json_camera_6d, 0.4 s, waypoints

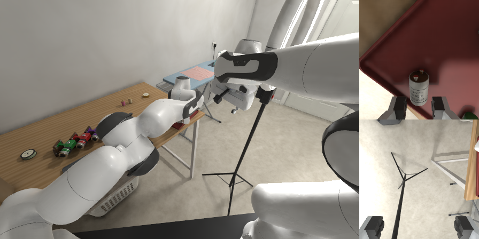R 218 -65 715, -13 77 63, -65 -54 53, 80. L 17 -3 982, 0 78 62, -24 -60 76, 28. Camera 646, 0 -78 -63
{"right": {"position": [0.218, -0.065, 0.715], "rotation": [-0.751, 0.339, -0.566, -0.648, -0.543, 0.534], "gripper": 0.080}, "left": {"position": [0.017, -0.003, 0.982], "rotation": [-0.971, 0.150, -0.186, -0.239, -0.605, 0.760], "gripper": 0.028}}

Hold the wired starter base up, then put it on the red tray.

{"right": {"position": [0.218, -0.065, 0.715], "rotation": [-0.751, 0.339, -0.566, -0.648, -0.543, 0.534], "gripper": 0.080}, "left": {"position": [0.018, 0.003, 0.987], "rotation": [-0.971, 0.151, -0.185, -0.239, -0.606, 0.758], "gripper": 0.028}}
